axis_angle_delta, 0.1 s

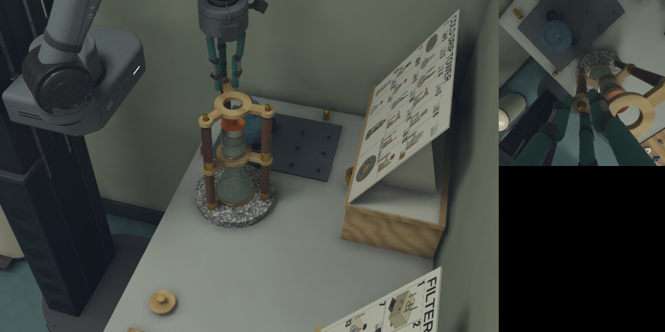R 366 125 1068, 0 0 -100, 100 3 0, 28. Camera 726 -842 1852, -21 67 -72, 95 30 0

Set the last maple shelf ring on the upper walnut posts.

position: -0.1 0.0 -0.5; rotation: 0.71 -0.70 0.12 0.1; gripper: 2.2
